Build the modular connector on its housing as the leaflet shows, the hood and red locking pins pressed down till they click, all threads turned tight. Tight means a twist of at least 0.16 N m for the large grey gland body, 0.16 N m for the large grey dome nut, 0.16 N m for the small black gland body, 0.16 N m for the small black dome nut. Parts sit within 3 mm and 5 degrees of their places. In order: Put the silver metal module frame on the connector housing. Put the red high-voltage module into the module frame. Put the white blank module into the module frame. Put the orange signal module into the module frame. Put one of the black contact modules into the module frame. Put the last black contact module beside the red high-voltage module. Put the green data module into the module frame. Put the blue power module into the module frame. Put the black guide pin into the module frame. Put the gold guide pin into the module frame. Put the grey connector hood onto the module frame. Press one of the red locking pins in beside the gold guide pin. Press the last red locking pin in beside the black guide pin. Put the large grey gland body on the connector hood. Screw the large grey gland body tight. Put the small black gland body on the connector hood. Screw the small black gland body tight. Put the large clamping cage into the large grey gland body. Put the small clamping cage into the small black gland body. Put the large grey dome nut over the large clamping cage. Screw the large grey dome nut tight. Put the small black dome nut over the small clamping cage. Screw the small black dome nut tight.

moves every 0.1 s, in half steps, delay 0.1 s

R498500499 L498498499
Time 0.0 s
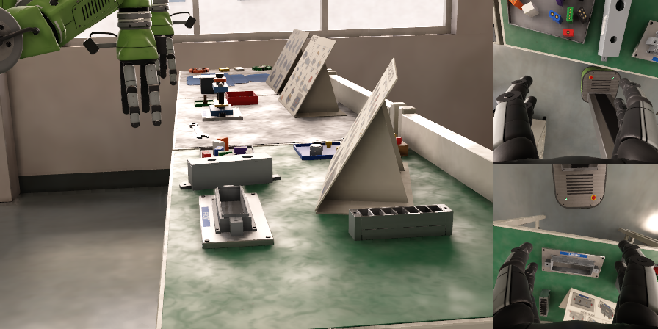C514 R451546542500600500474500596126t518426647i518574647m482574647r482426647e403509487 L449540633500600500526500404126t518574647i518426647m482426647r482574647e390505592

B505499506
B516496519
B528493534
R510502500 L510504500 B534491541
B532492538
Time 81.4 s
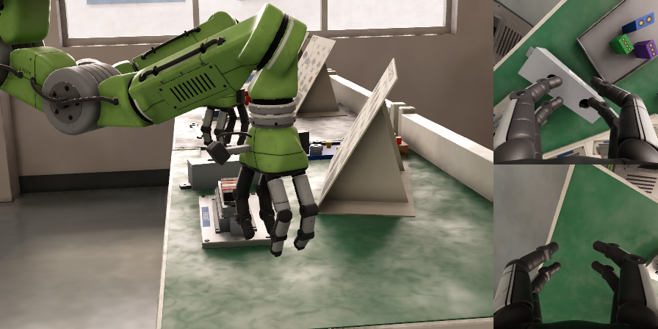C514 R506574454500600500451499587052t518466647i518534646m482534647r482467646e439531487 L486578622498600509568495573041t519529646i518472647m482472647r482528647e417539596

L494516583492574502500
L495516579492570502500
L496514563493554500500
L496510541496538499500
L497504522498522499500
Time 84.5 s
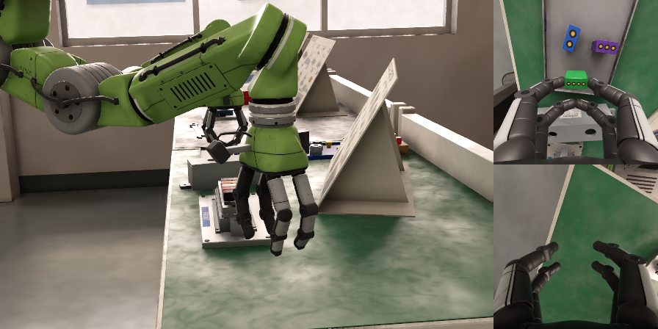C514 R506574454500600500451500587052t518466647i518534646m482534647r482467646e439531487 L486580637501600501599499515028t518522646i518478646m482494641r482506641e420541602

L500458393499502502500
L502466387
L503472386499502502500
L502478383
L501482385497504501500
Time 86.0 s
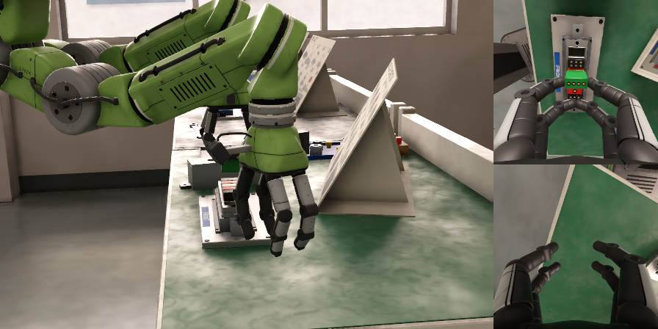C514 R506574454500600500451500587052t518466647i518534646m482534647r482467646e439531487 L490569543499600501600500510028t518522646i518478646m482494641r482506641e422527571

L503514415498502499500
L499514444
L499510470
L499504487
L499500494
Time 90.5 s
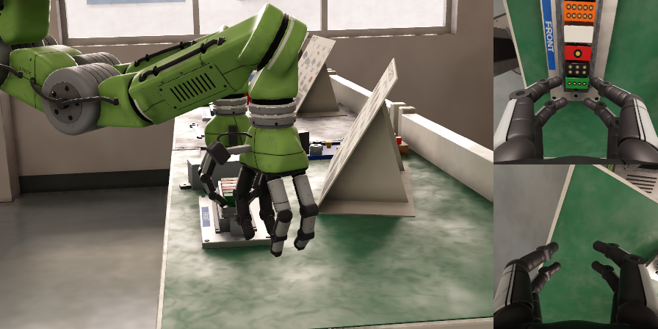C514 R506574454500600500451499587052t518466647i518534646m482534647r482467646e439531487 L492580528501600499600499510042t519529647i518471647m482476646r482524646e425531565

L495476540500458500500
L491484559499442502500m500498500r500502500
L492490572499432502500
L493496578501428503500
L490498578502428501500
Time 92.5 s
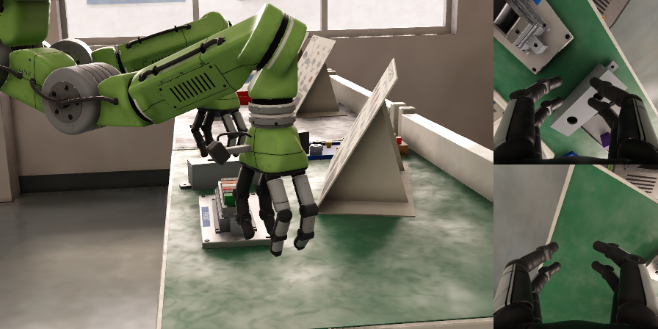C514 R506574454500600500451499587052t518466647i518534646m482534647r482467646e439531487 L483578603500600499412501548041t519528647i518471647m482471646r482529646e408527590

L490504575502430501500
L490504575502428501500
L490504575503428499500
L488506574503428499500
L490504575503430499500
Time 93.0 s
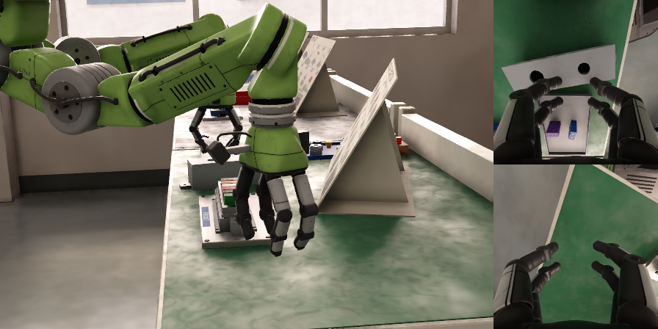C514 R506574454500600500451499587052t518466647i518534646m482534647r482467646e439531487 L480580624500600499402500482041t519528647i518471647m482471646r482529646e410525595

L490504575500430500500
L490504575500428500500
L490506575503428499500
L491504574503428499500
L490504575503428499500
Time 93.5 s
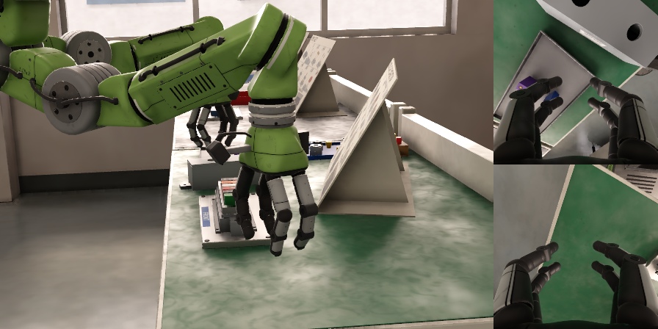C514 R506574454500600500451499587052t518466647i518534646m482534647r482467646e439531487 L478582644500600499435499424041t519528647i518471647m482471646r482529646e414522604

L490504571503432499500
L492502555501448498500
L494500537501464498500
L495500521502480501500
L498498511502490501500
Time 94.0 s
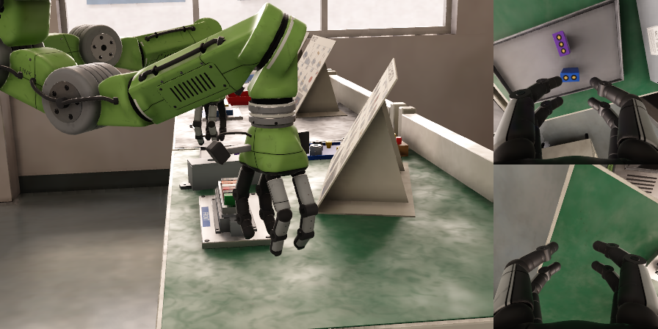C514 R506574454500600500451500587052t518466647i518534646m482534647r482467646e439531487 L476583659500600499479499402041t519528647i518471647m482471646r482529646e417520610

hold
hold
L498500499501500498500
hold
hold
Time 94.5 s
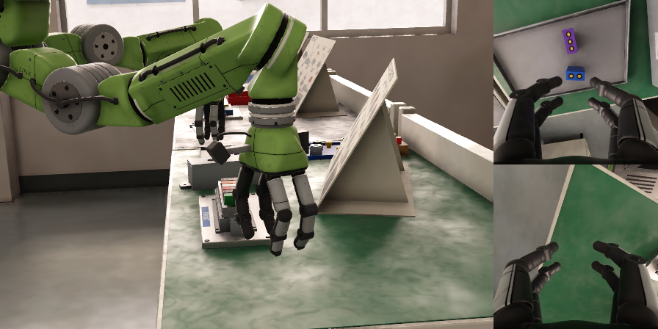C514 R506574454500600500451499587052t518466647i518534646m482534647r482467646e439531487 L476583660500600500482500402041t519528647i518471647m482471646r482529646e417520610

hold
Re500498500 L499514502e503514502
L501530503
L501534503
L499528502
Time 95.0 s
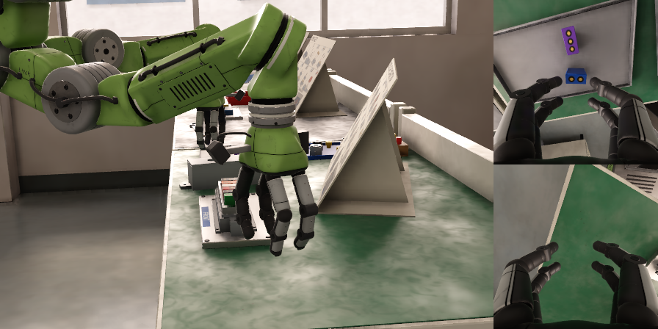C514 R506574454500600500451499587052t518466647i518534646m482534647r482467646e439531487 L476588661500600500482500402041t519528647i518471647m482471646r482529646e417523611

L498516499
hold
hold
hold
Lt500497500i500503500m500502500r500498500
Lt500492500i500508500m500508500r500492500
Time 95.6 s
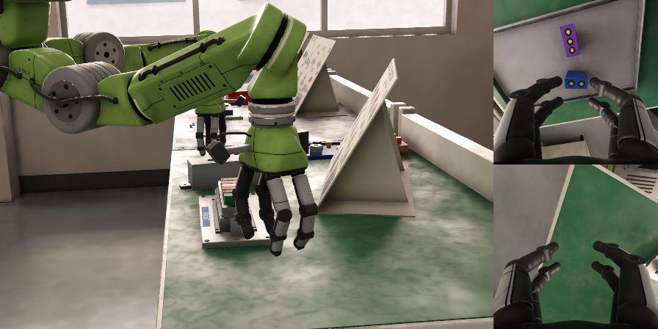C514 R506574454500600500451499587052t518466647i518534646m482534647r482467646e439531487 L476590661500600500482500402041t519528647i518472647m482472646r482529646e417524611

Lt500489500i500511500m500511500r500489500
Lt500496499i500506499m500506499r500494499
Lt500491496i500515495m500511496r500489496
Lt500485493i500524490m500518492r500482492
L497496501t500484494i500524490m500517493r500483493
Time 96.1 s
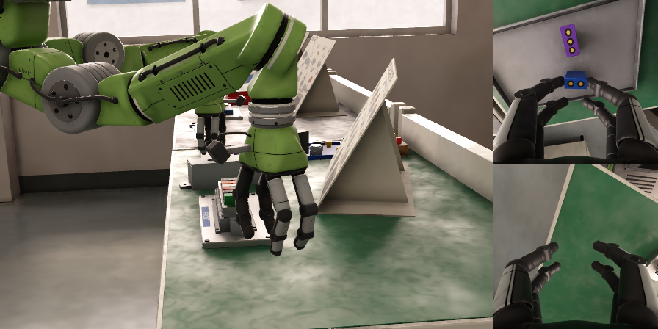C514 R506574454500600500451499587052t518466647i518534646m482534647r482467646e439531487 L476590661500600500482500402029t519522646i518477647m482485644r482515644e417524611

Re500498500 L498480496500504500500t500481493i500526489m500513495r500487495e500502500
L499464487500508500500i500526490m500507498r500493498
Re500498500 L503454461500520500500e494496481
L505450428500532500500t500482494
L508454404499540502500
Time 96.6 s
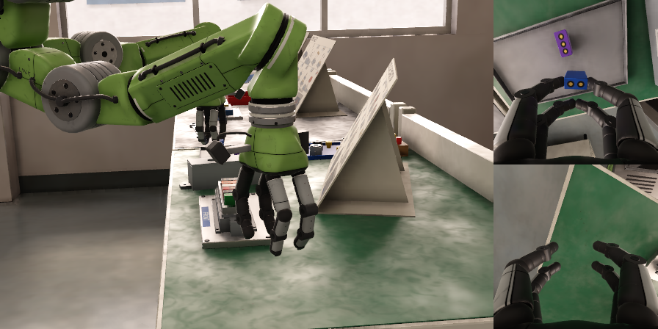C514 R506574454500600500451500587052t518466647i518534646m482534647r482467646e439530487 L477582655500600500471501404028t519522646i518478646m482494641r482506641e415524606

L511460389499544502500
L511468384497546501500
L511476384497546501500
L511480381499548502500
L512484380499546502500
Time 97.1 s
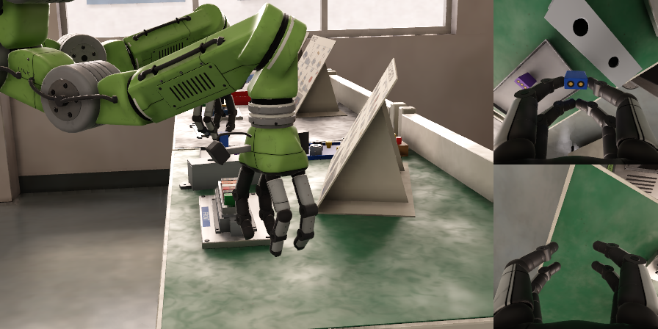C514 R506574454500600500451499587052t518466647i518534646m482534647r482467646e439530487 L480573625501600501435501424028t519522646i518478646m482494641r482506641e410526594

L512490380497546501500
L512494380496546502500
L512496380496546502500
L512496380497546501500
L512500380498546499500
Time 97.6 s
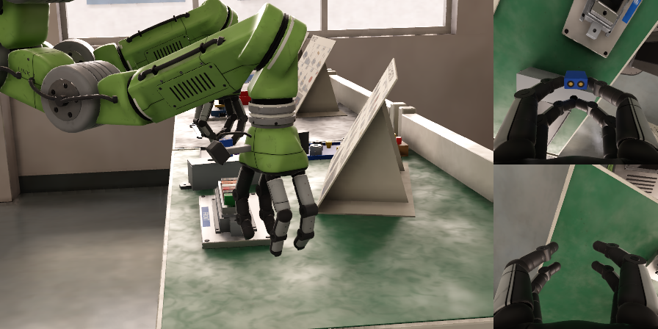C514 R506574454500600500451500587052t518466647i518534646m482534647r482467646e439530487 L485571593500600501409500458028t519522646i518478646m482494641r482506641e410527586

L511500384497544501500
L507500408497536501500
L503500439497524501500
L502500465498514499500
L500498483
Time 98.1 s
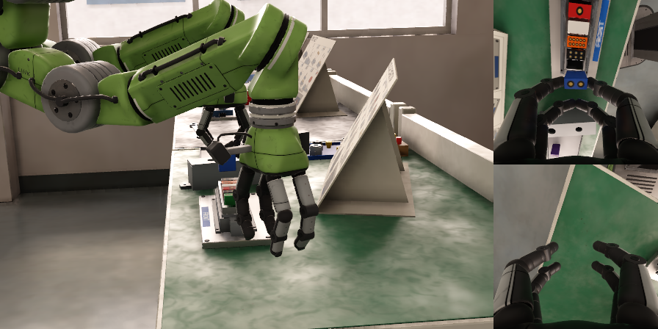C514 R506574454500600500451499587052t518466647i518534646m482534647r482467646e439530487 L488571569499600500401499489028t519522646i518478646m482494641r482506641e414526581

L497500493498502499500
hold
hold
L499498502
hold
hold
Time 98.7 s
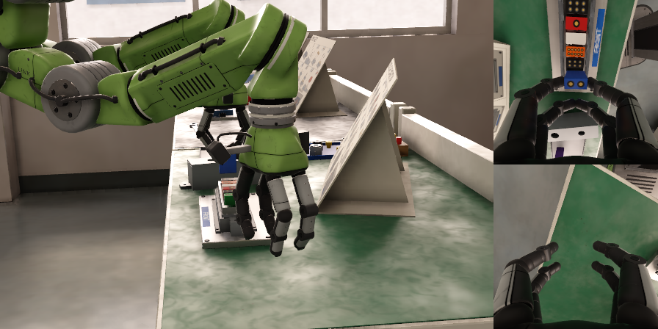C514 R506574454500600500451499587052t518466647i518534646m482534647r482467646e439530487 L488571567500600500400500491028t519522646i518478646m482494641r482506641e414527580

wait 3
L497502501
L499506502
L499508504502500501500
L499508504
L501510503
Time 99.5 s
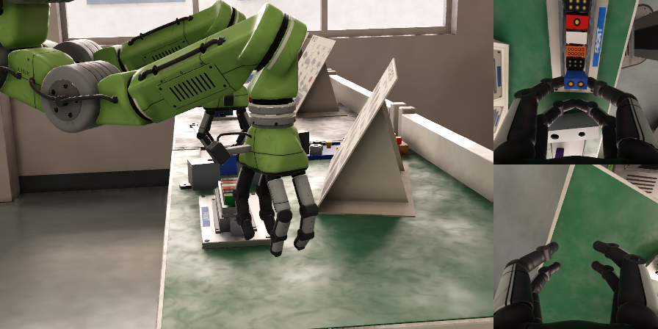C514 R506574454500600500451499587052t518466647i518534646m482534647r482467646e439530487 L488573568499600501400499491028t519522646i518478646m482494641r482506641e414527580

L499510502
L497510501
L497510501
L497510501
L497510501
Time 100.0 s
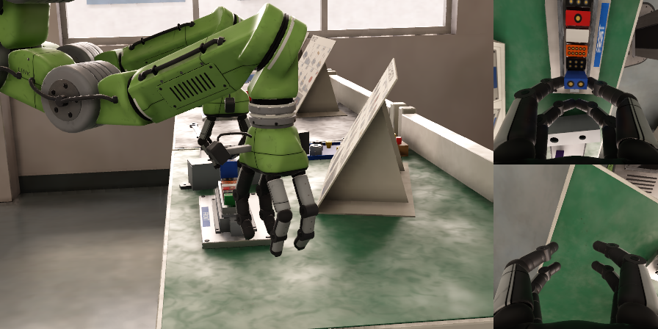C514 R506574454500600500451499587052t518466647i518534646m482534647r482467646e439530487 L488576568499600501400500491028t519522646i518478646m482494641r482506641e414529581

L497510501
L499510502
L499510502
L496512502
L496510502
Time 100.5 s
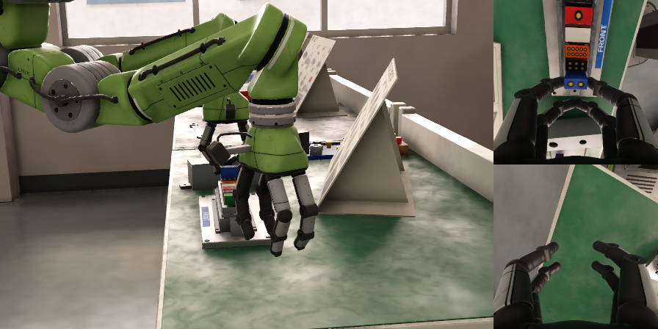C514 R506574454500600500451499587052t518466647i518534646m482534647r482467646e439530487 L488579568499600501400500491028t519522646i518478646m482494641r482506641e414531581

L497510501
L497510501
L499510502
L498510503
L496510502
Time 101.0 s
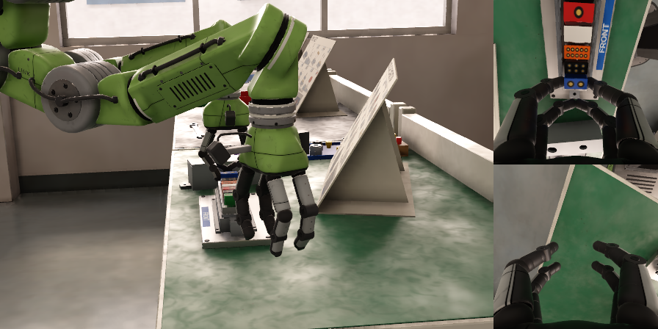C514 R506574454500600500451499587052t518466647i518534646m482534647r482467646e439530487 L488582568499600501400499491028t519522646i518478646m482494641r482506641e414532581

L497508501
hold
hold
L498500503502502501500t500484494i500524491m500506497r500494497
L498500503502504501500t500492498i500511497m500503499r500497499
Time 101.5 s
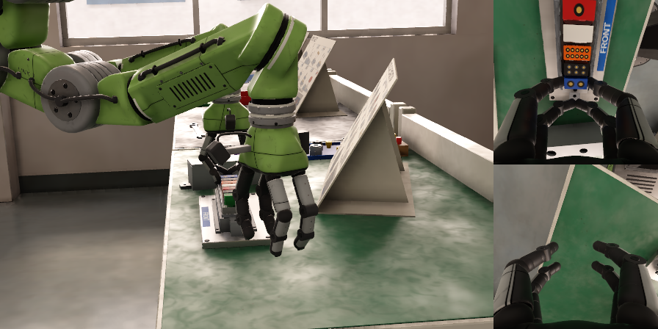C514 R506574454500600500451499587052t518466647i518534646m482534647r482467646e439530487 L488583568500600501400500491028t519522646i518478646m482494641r482506641e414533581

L497500501500500500500t500501500i500500501m500499500r500501500
L497500501500496500500t500501500i500499500
Lt500501500i500498500m500498500r500502500e500512500
Lt500502500m500498500r500502500
Lt500504499i500497499m500496500r500504500
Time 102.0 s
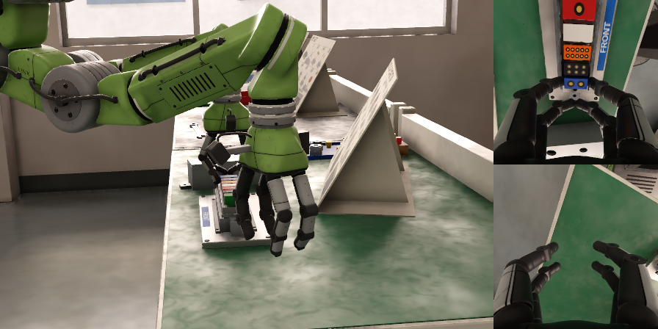C514 R506574454500600500451499587052t518466647i518534646m482534647r482467646e439530487 L488583568499600501400499490033t519524647i518475647m482492641r482508641e414533580

L497496501t500506500i500494500m500486503r500514503
L496480502t500504500i500495500m500484504r500516504
L497466508500496500500t500501500i500499500m500486504r500514504
L495470533500480500500m500492502r500508502
L490482561498462499500m500495501r500505501
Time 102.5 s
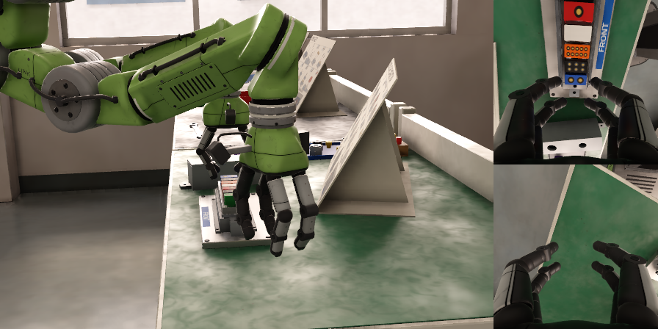C514 R506574454500600500451499587052t518466647i518534646m482534647r482467646e439530487 L488579569499600501401499487042t519529647i518471646m482475646r482525646e413530581

L485490589499444497500
L482492611501432498500
L481492620500428500500
L480494622502428501500
L477496622503426499500
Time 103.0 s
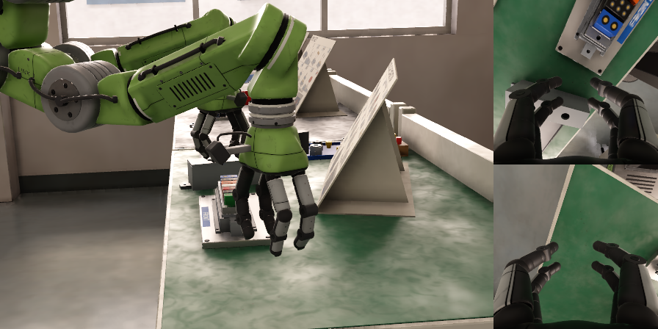C514 R506574454500600500451499587052t518466647i518534646m482534647r482467646e439530487 L484576596500600500424500435042t519529646i518471646m482472646r482528646e409528589

L477496620503428499500
L475496621501428498500
L475494621501426498500
L474496620502426501500
L473496622502428501500
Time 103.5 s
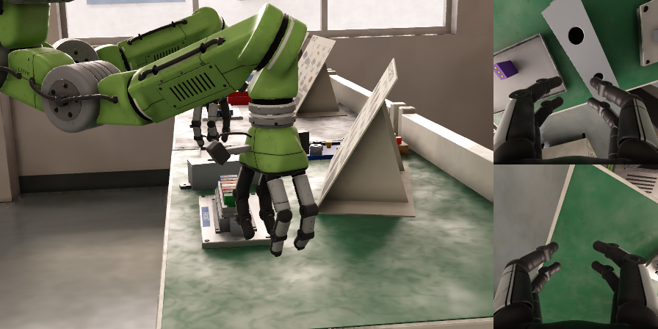C514 R506574454500600500451499587052t518466647i518534646m482534647r482467646e439530487 L477575629500600499483499401042t519529646i518471646m482472646r482528646e409526597

L471496621503428499500
L469494619503426499500
L468494618503426499500
L469494619503428499500
L469496619503428499500
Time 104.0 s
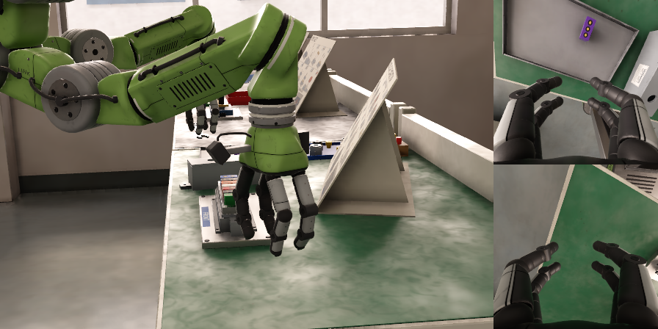C514 R506574454500600500451499587052t518466647i518534646m482534647r482467646e439530487 L469575661500600499549499413041t519529646i518471646m482472646r482528646e413521611

L469494619503428499500
L469494617503428499500
L468494614503430499500
L476494588503446499500
L484494559504464501500
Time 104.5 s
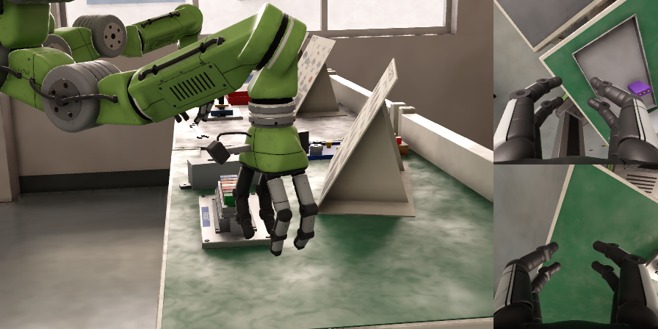C514 R506574454500600500451499587052t518466647i518534646m482534647r482467646e439530487 L460574692500600498592500462041t519529646i518471646m482472646r482528646e417513631

L490496532504478501500
L496496517503488499500
Le502544504
hold
hold
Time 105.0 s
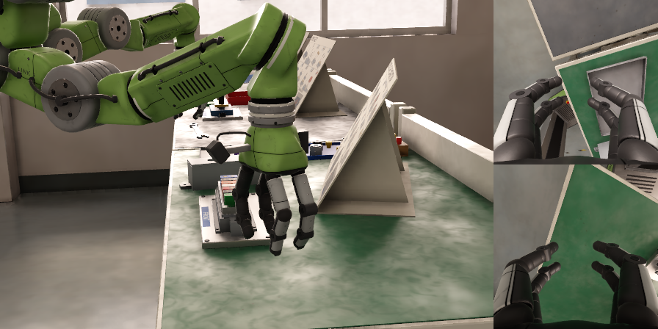C514 R506574454500600500451500587052t518466647i518534646m482534647r482467646e439530487 L458574699500600499597500476041t519529646i518471646m482472646r482528646e417512634

hold
Le500548500
hold
L499498497
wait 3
B501502497
B503507490
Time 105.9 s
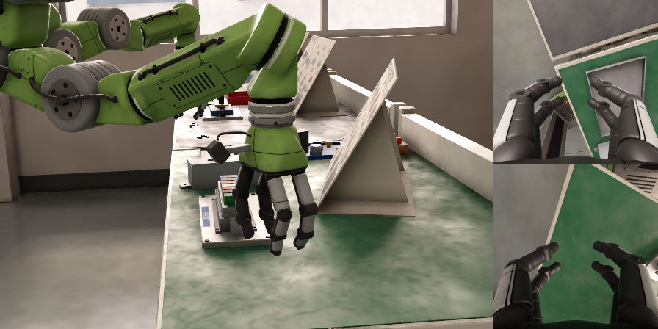C514 R506574454500600500451499587052t518466647i518534646m482534647r482467646e439530487 L459573699500600500597500476041t519529646i518471646m482472646r482528646e418512634

B506515479
B509523467
B513530456
L498504506 B516536447
B519541439
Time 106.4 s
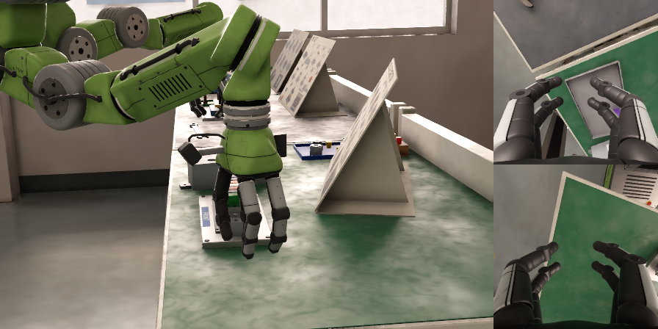C514 R494574453500600500464499593052t518466647i518534646m482534647r482467646e433530495 L481573702500600500593500463041t519529646i518471646m482472646r482528646e432512644

B521545433
B522548428
B524551424
B525552422
B525552422
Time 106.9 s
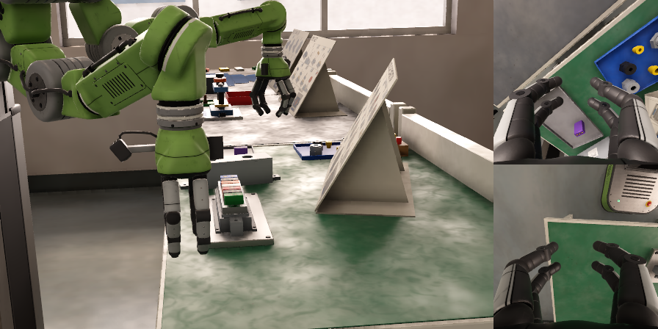C514 R472574456500600501490499600052t518466647i518534646m482534647r482467646e425530513 L528573699500600500579500439041t519529646i518471646m482472646r482528646e464512656

B524550424
B522548428
B520545432
B518541439
B516535448
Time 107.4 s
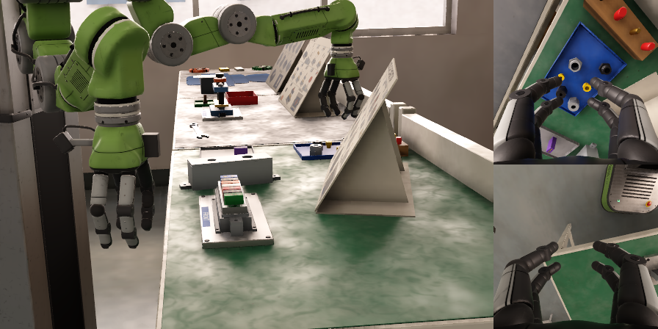C514 R452573465500600500517500599052t518466647i518534646m482534647r482467646e421530532 L570574685500600500560500420041t519529646i518471646m482472646r482528646e496512660

B513529457
B510522468
B506514479
B502506490
hold
